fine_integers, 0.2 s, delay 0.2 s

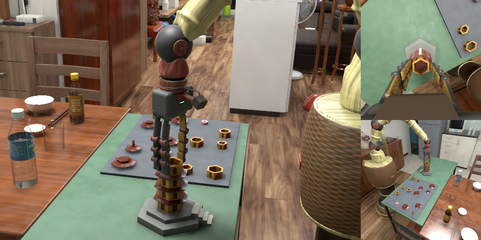R 531 338 163, 0 -1 -100, -50 -87 0, 57. Base. Camera 337 1301 649, 17 -92 -37, -98 -19 2
53092,33771,16286,30311,-8082,43,5736,0,0,0

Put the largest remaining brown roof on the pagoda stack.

53266,33659,17494,30313,-8085,41,5766,-1,0,-1
